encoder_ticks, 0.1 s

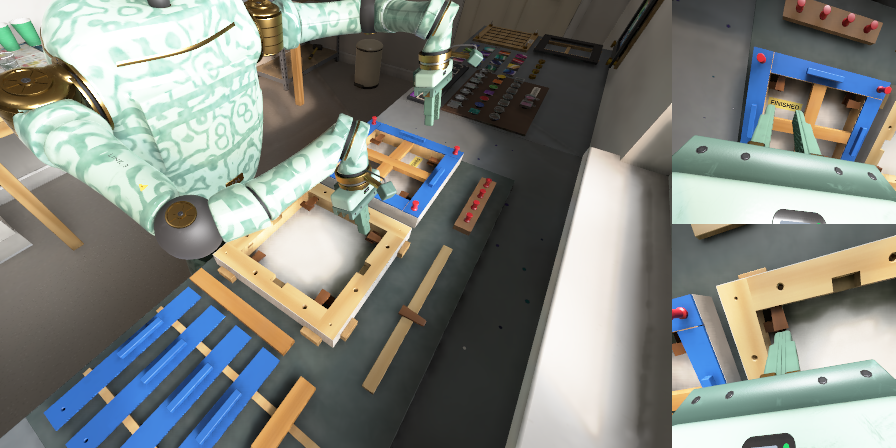R joints 85 4 -80 85 97 -115 116, 532 38 56, 25 0 -97, -1 -100 0, 0. L joints 96 67 -74 105 120 -112 73, 524 368 163, 22 0 -98, -1 -100 0, 26. Torso joints 256. Base. Camera 720 -350 562, -36 54 -76, 82 57 1
3014,2099,1140,3019,3148,737,3366,0,3143,2812,1206,3246,3411,777,2881,26,256,0,0,2048

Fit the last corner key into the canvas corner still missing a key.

3031,2115,1157,3006,3163,733,3336,20,3143,2810,1206,3244,3411,777,2881,26,256,0,0,2048
